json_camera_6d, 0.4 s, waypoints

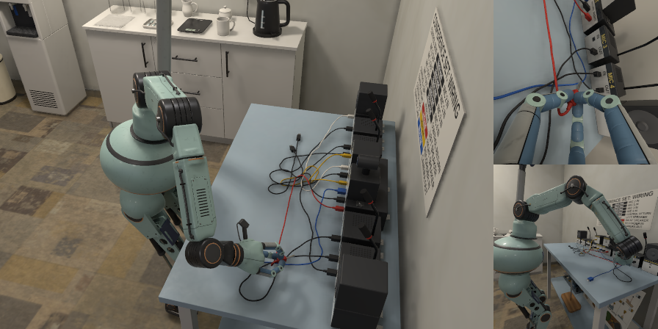R 91 262 1207, 78 18 60, 59 10 -80, 5, tips 0 -12 145, 4 2 142, -10 10 145. Base. Camera 1027, 0 -78 -62
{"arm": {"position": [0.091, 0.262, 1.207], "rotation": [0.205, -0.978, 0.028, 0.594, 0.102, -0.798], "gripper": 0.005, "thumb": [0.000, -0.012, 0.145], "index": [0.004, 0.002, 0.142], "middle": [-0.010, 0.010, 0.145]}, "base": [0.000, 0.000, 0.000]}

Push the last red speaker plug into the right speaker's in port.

{"arm": {"position": [0.121, 0.313, 1.159], "rotation": [0.466, -0.880, -0.092, 0.219, 0.215, -0.952], "gripper": 0.000, "thumb": [0.000, 0.002, 0.137], "index": [-0.008, -0.005, 0.133], "middle": [0.007, -0.004, 0.133]}, "base": [0.000, 0.000, 0.000]}
